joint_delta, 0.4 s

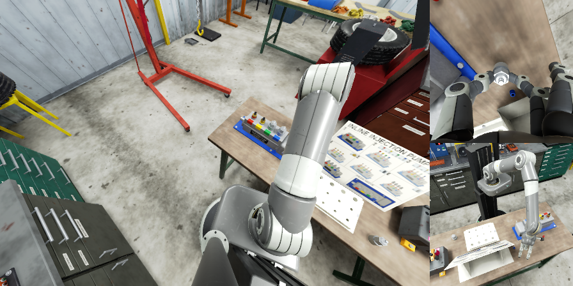R joints -8 51 -31 90 18 56 6, 650 -138 57, 0 0 -100, 55 -84 0, 24, tips 0 -25 175, 30 103 172, 0 22 177, -30 108 170. Torso joints 818. Base. Camera 2 179 820, 46 17 -87, 35 -94 0

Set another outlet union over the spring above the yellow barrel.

R506464523469424551394485t500526489i500492504m500461480r500498501 B500500500
